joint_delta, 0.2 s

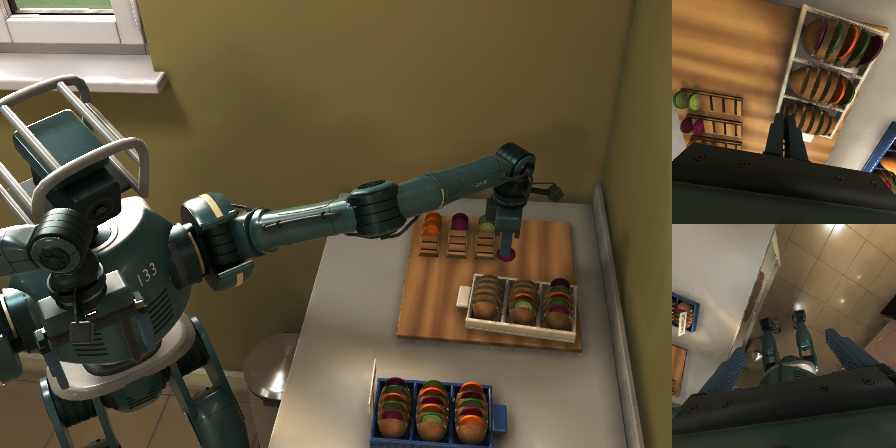R joints 152 18 -110 85 -33 100 -119, 347 -57 377, 0 0 -100, 0 -100 0, 110. L joints 117 38 95 58 59 83 -47, 251 738 126, -2 1 -100, 73 -69 -1, 4. Torso joints 340. Base. Camera 1137 -95 1136, -70 36 -62, 50 86 -7

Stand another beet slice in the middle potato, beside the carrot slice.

L472488525439507519561501 B500500500
